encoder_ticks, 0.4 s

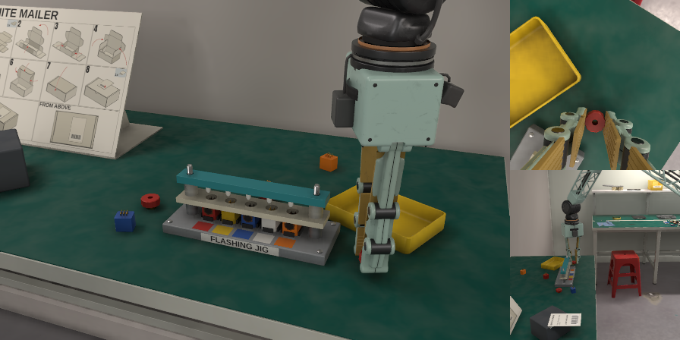R joints 41 56 86 0 39 -154, 705 -579 35, 0 1 -100, -92 -39 0, 28. Torso joints 157. Camera 108 -652 416, 84 33 -42, 36 -93 -1
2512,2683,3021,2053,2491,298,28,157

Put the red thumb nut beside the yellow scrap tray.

2510,2687,3025,2049,2479,303,25,157
